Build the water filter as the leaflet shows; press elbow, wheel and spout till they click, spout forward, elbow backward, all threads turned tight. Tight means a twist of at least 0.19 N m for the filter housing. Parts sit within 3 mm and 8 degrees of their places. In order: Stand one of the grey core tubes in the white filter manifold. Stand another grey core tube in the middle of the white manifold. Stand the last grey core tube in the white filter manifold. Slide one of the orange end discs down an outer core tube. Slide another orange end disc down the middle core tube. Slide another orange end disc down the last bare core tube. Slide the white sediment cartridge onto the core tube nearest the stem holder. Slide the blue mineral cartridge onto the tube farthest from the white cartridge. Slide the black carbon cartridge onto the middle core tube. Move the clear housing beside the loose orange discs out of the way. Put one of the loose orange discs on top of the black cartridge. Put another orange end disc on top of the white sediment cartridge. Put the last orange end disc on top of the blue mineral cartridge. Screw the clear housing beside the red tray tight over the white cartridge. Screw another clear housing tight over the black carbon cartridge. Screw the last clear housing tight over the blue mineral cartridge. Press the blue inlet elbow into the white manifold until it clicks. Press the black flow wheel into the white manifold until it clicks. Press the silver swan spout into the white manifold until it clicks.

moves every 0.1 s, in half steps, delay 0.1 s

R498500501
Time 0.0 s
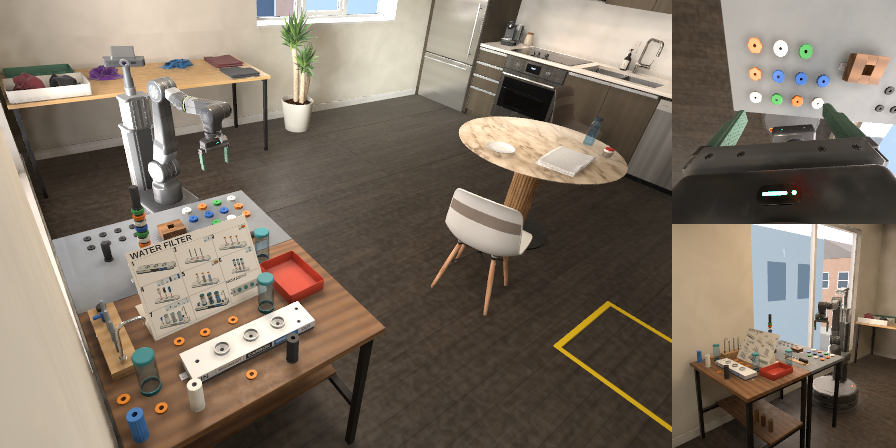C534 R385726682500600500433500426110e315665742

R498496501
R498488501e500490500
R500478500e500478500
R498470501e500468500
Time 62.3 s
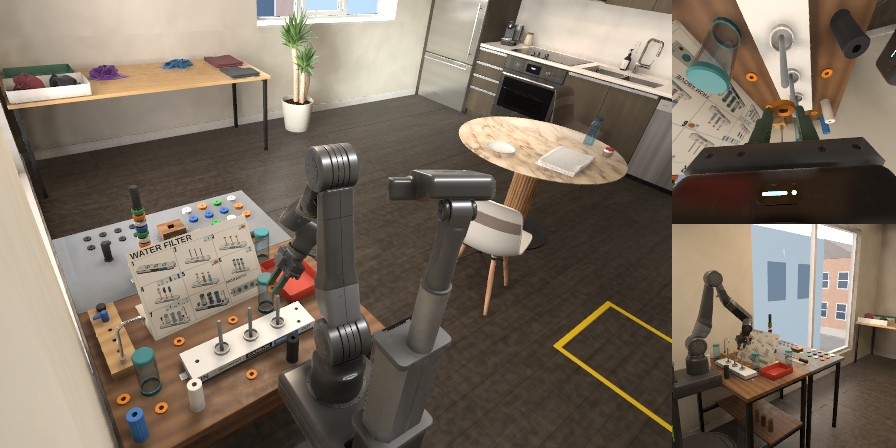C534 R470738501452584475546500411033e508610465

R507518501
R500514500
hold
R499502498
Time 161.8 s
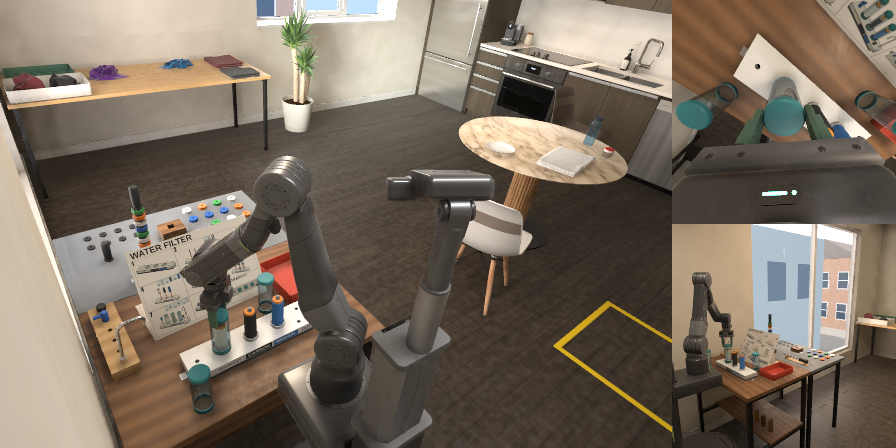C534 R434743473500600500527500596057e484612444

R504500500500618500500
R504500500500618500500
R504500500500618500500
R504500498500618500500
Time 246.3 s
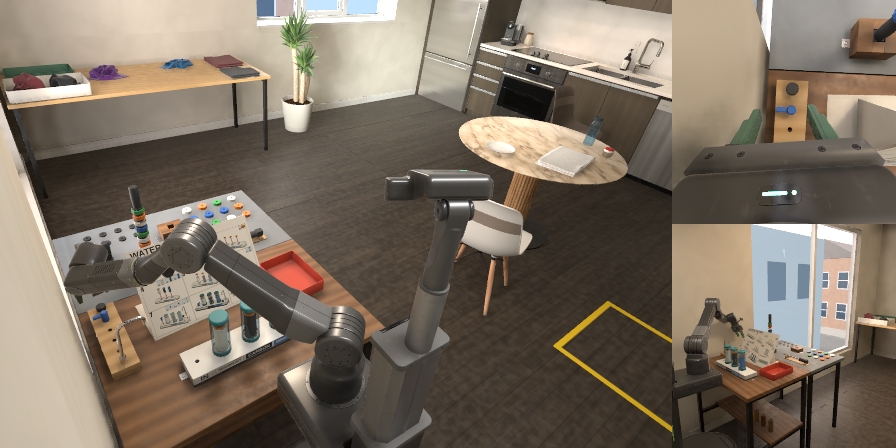C534 R331752494469590532570499571066e430658449

R501556502
R503532501
R503514501
hold
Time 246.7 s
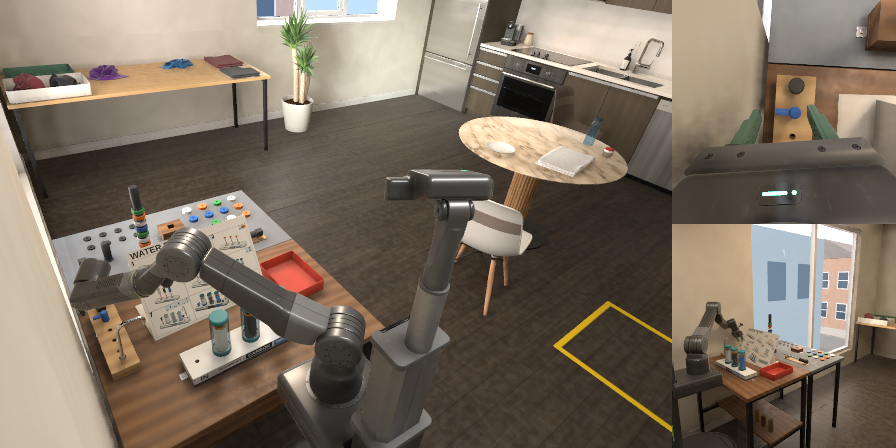C534 R330763494468589531570500572066e426665449

R503500501
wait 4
R504498500
R506496499
hold
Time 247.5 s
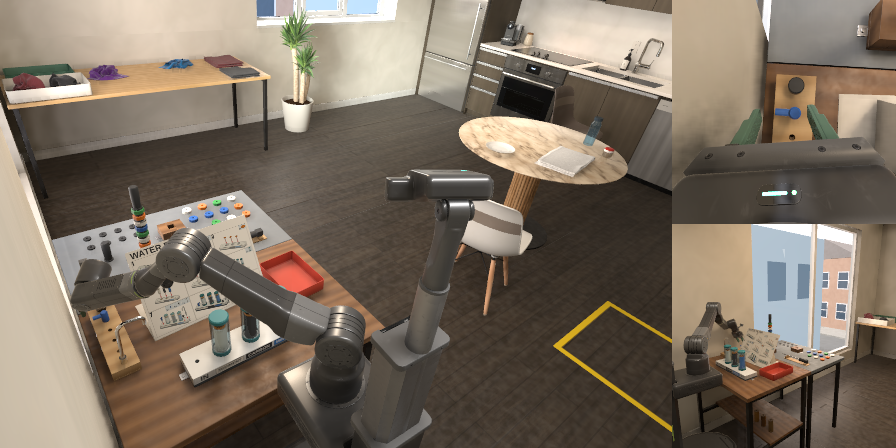C534 R331764495468589531570500572066e425666449

hold
R502498499
R502500499
R502510504
R502524508501500502496
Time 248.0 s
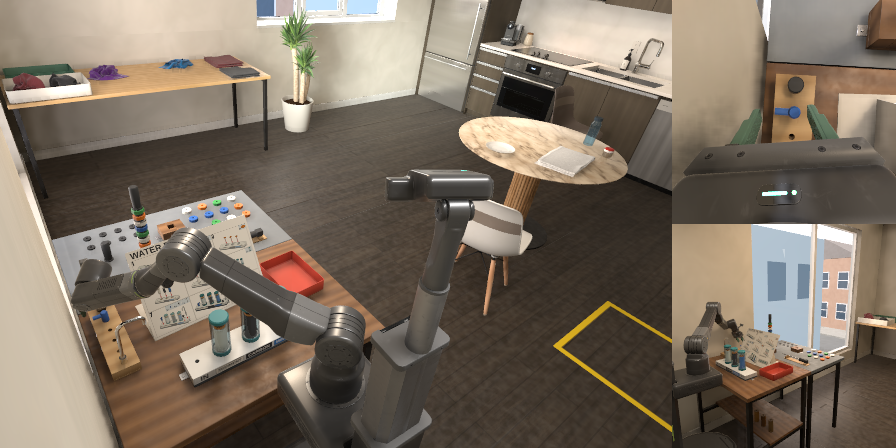C534 R331764495468589531570500572066e426666449

R503540510
R504546504500500500494
R503538501
R502524499
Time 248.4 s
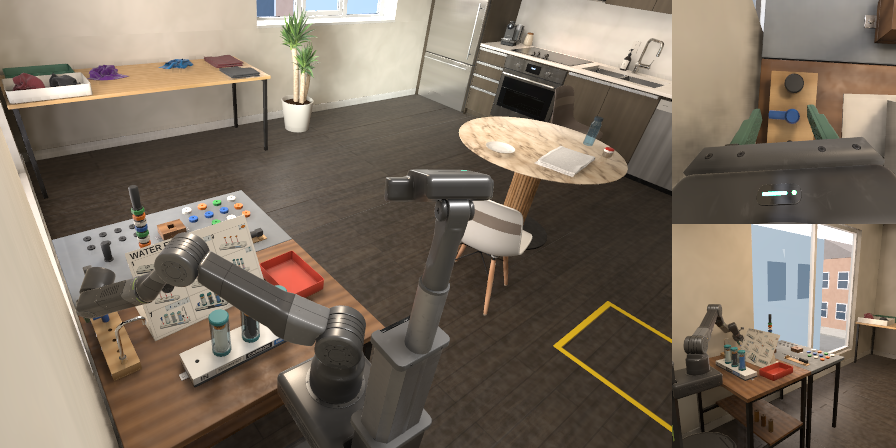C534 R331773496468589532570500572060e424671451

R502510499
hold
hold
R502496499500500500472
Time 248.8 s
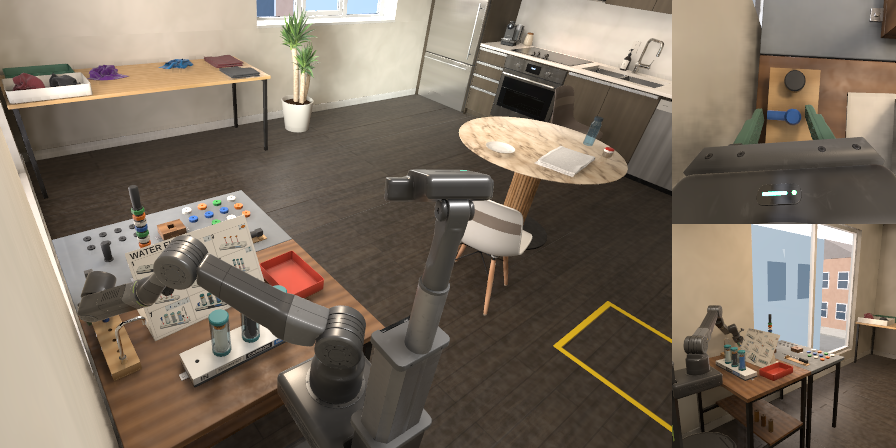C534 R331775496467589532570500572060e423673451

hold
hold
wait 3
R504480500
R504458500
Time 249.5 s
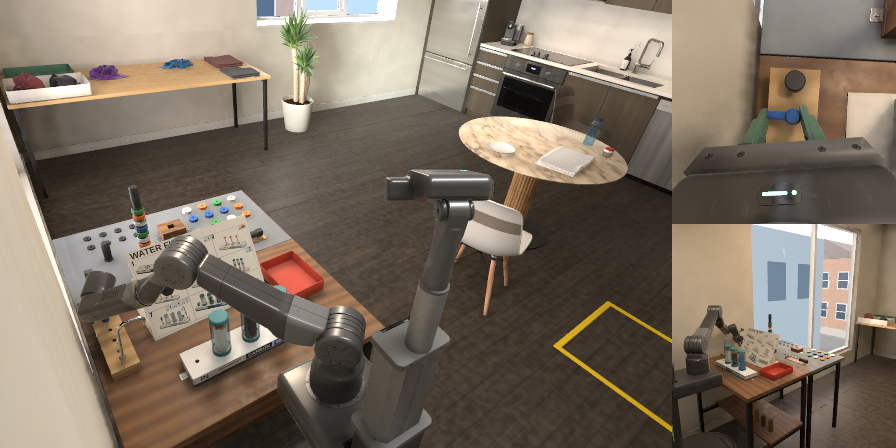C534 R331775496468589532570500572044e423673451

R502424499
R506398499500502500500
R535386498500516500500
R567394495500530500500
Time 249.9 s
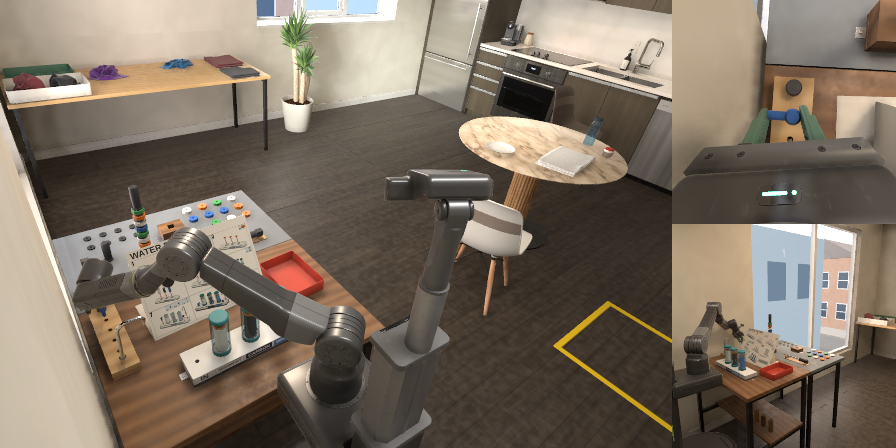C534 R331761496467589532570500571044e426664450

R593420493502544499500
R608448492501552497500
R619472491499556498500
R622486488500558500500
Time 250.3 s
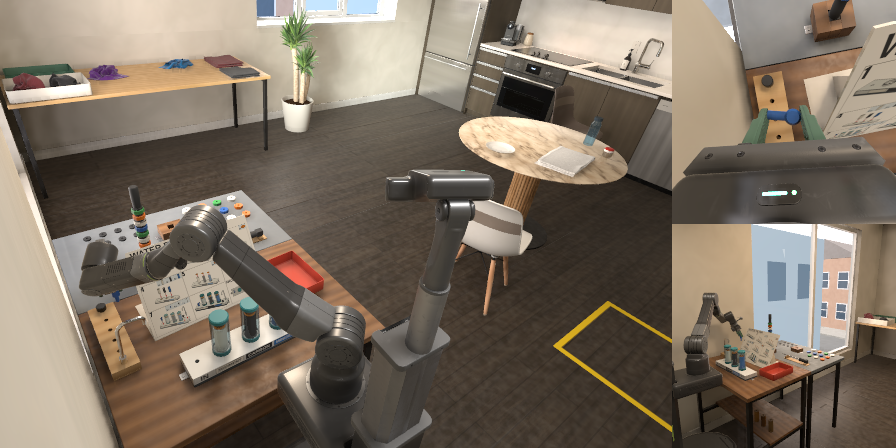C534 R349743495478589540588500548044e438646446

R622494480500558500500
R619496473499558498500
R615496462499558498500
R612496450501558497500
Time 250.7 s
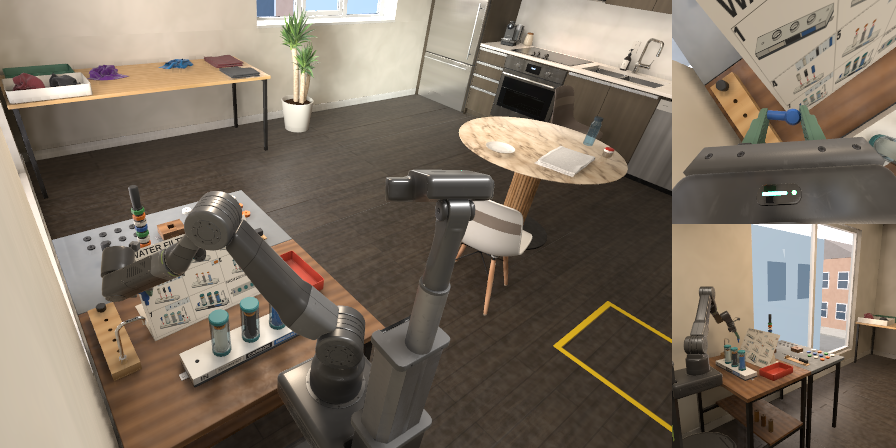C534 R374741491496589545600501507044e447635443

R607498441501558497500
R602502435500558500500
R599512430500556500500
R596526429499554498500
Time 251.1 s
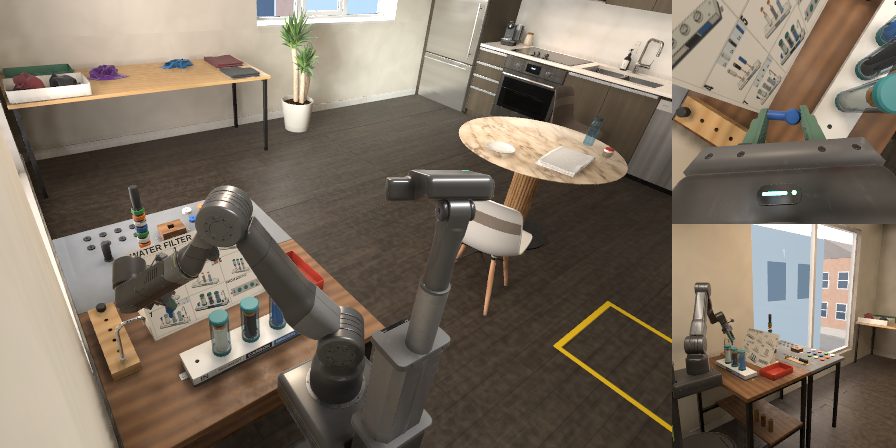C534 R397741479515589543594501466044e455628437

R585552437499550498500
R569576447499542498500
R545586466498526501500
R523580484498512501500
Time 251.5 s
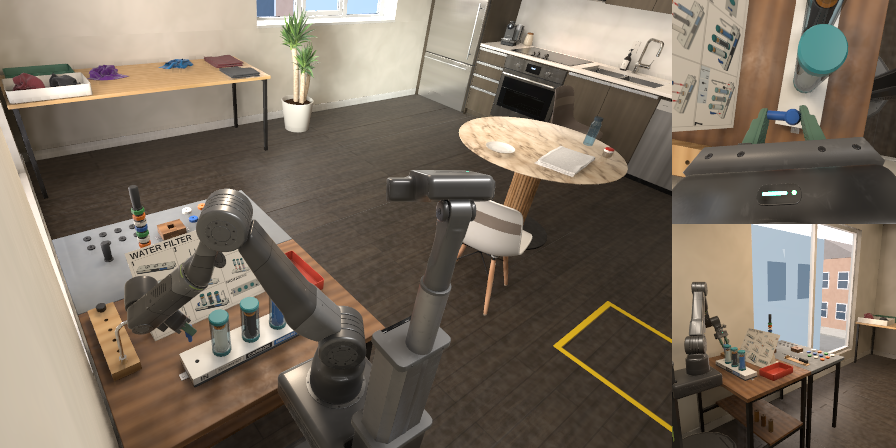C534 R414751466530589535576500435044e454629432

R511558495498506501500
R504536498
R502516499
hold
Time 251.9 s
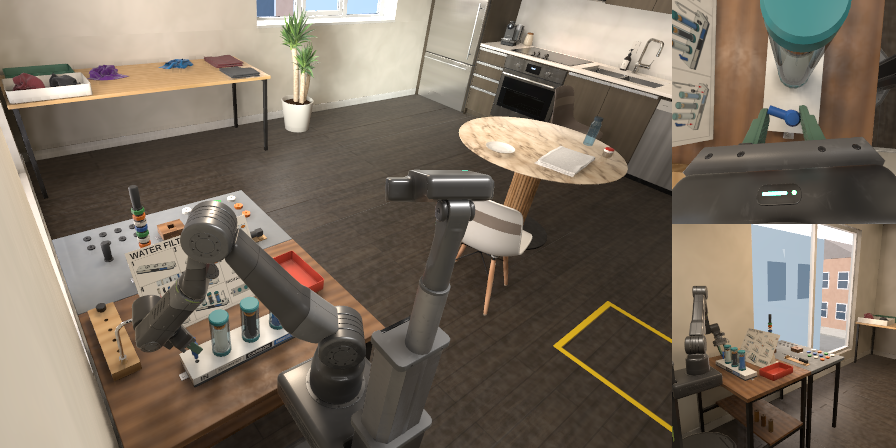C534 R417765463532589532572500430043e447635431

R503500501
hold
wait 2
R502500499
R504504498
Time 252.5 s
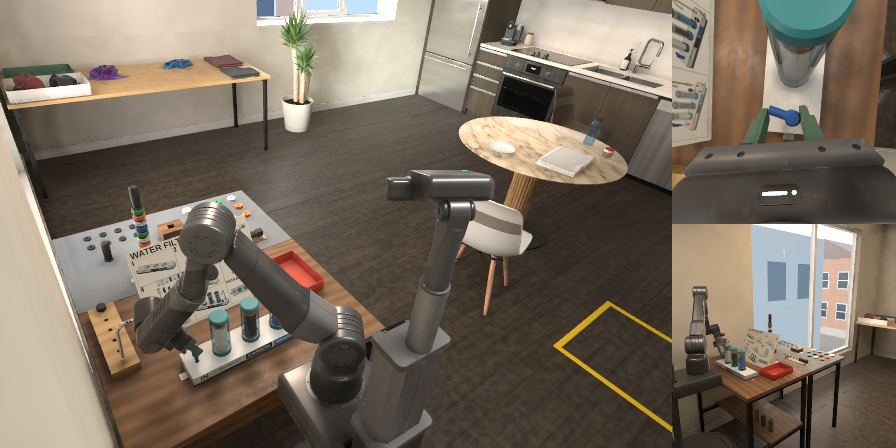C534 R417765463531589532572500430043e446636431

R504506498
R504508500
R503510501
R501510502
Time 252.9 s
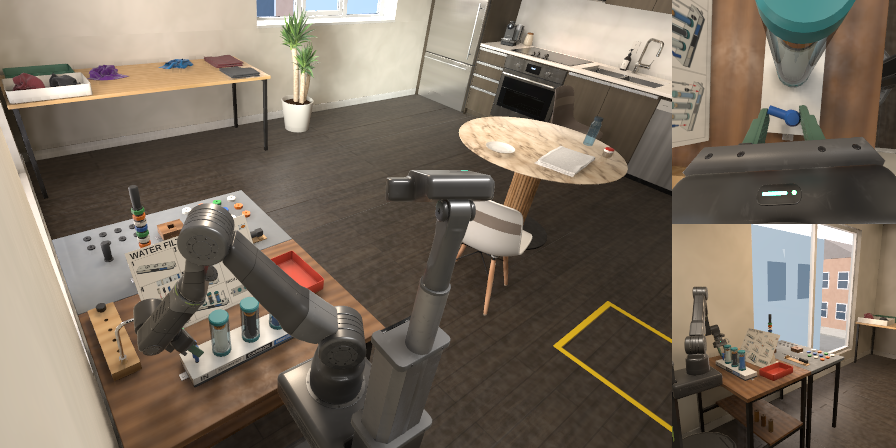C534 R418767463531589532572500430043e445636431

R500508500
R503508501
R503508501
R503510501
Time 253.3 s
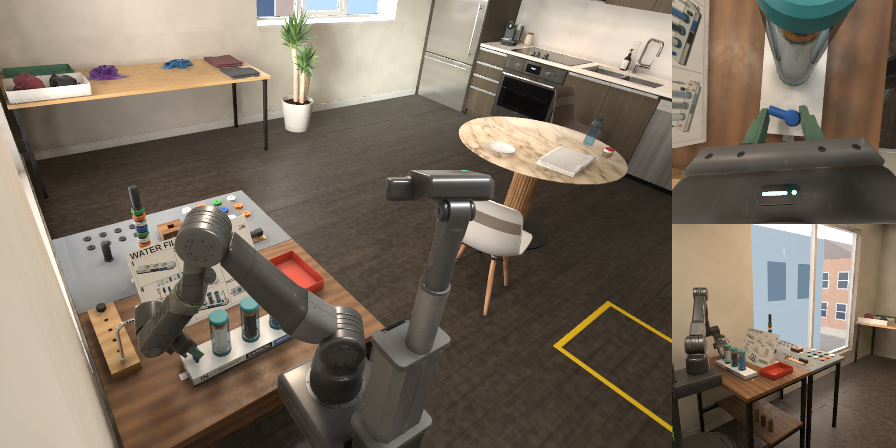C534 R417769463531589532572500430043e444638431

R502508499
hold
hold
R501498502
hold
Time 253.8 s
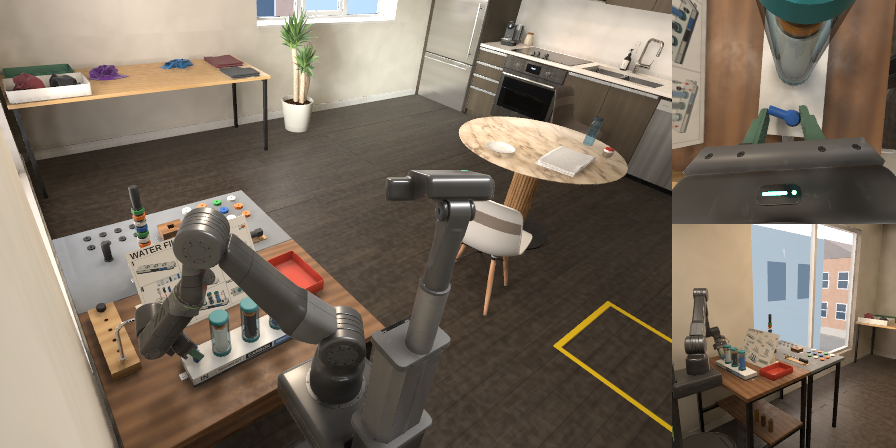C534 R417771463531589532572500430043e443639431

hold
hold
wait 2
R500500500500492500500
R498502501499484498500
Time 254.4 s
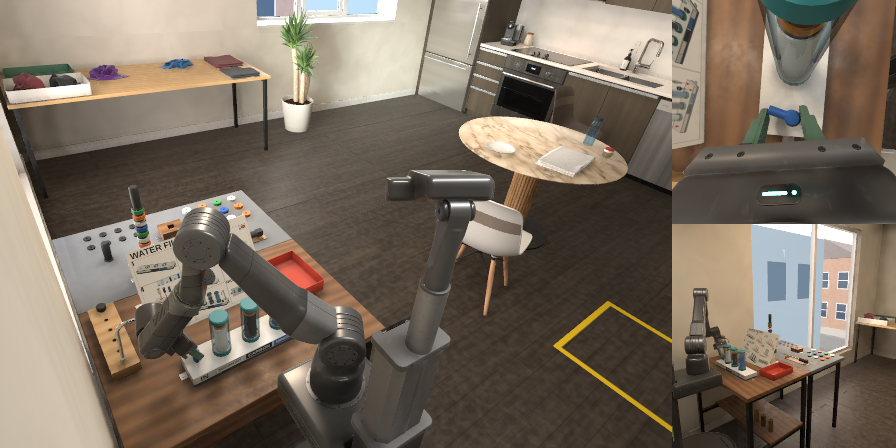C534 R417771463531589532572500431043e443639431

R498502501497478499500
R498502501496474500500
R498502501495472498500
R498502501496476497500
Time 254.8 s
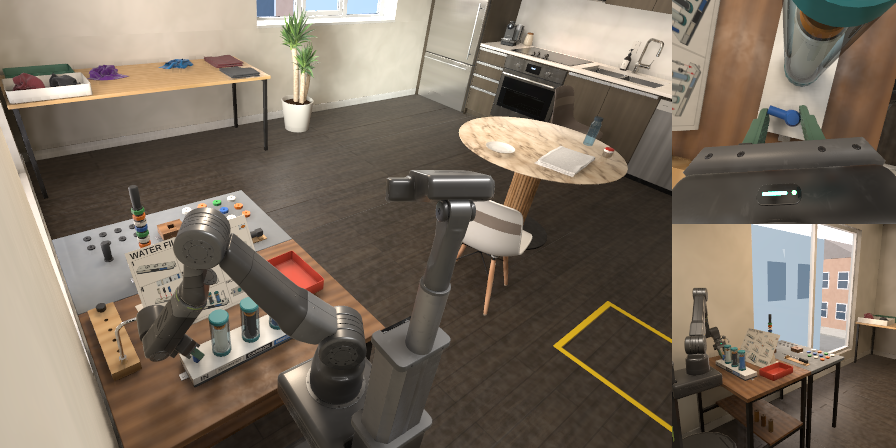C534 R417771464526590535583497444043e443638431

R500500500499486498500
R500498500500494500500
hold
hold
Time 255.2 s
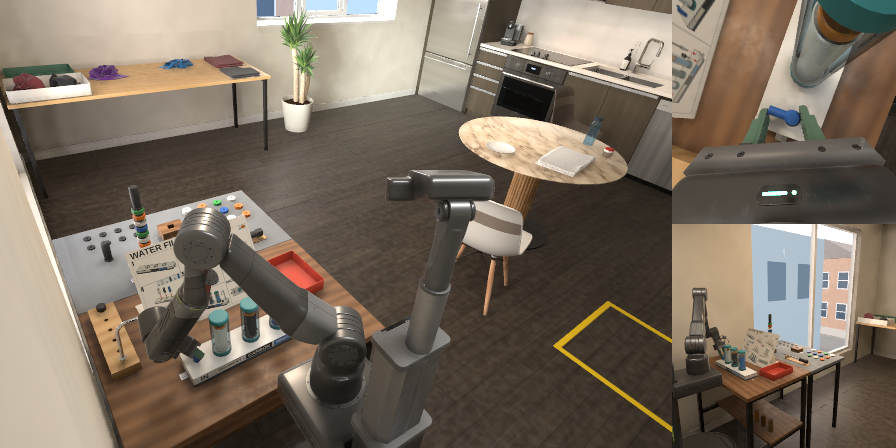C534 R416772463524590537588496453043e444638430

R503502501
R503506501
R503510501
R503512501
R503510501
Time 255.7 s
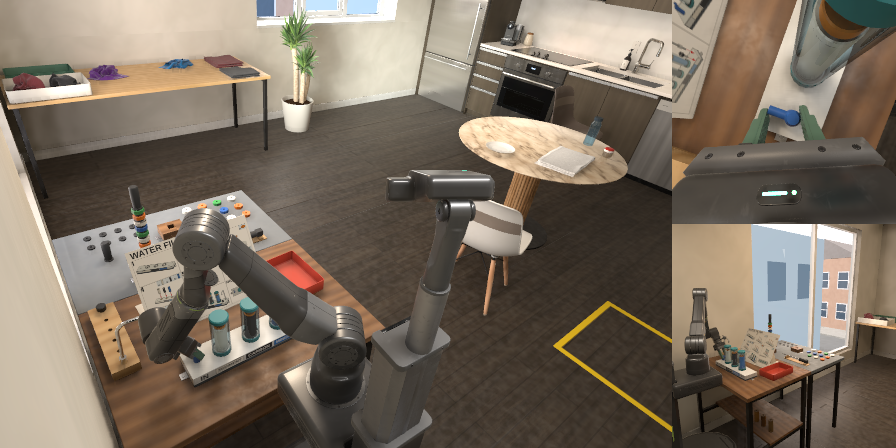C534 R416773464524590536588496453043e443639430

R503512501
R503518501
R501520502
R501500502
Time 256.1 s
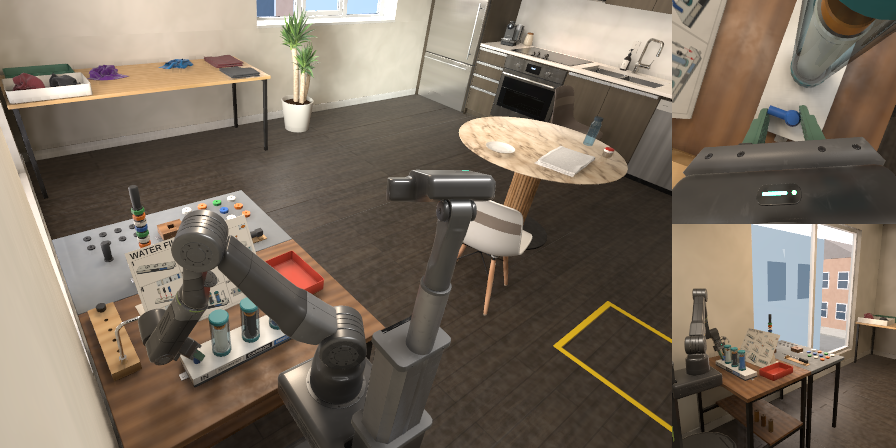C534 R416774464524590537588496453043e442640430

hold
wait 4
R503498501
R503496501
hold
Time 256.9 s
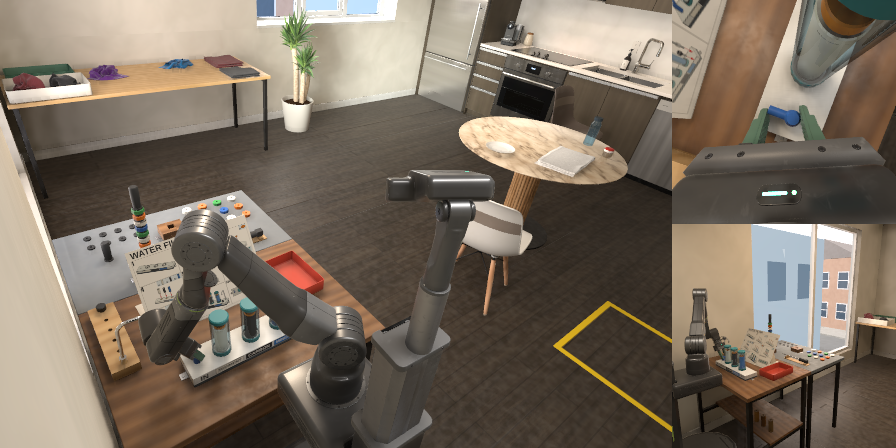C534 R416774464524590537588496453043e442640430

hold
hold
R501500502500502500515
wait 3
R502496499
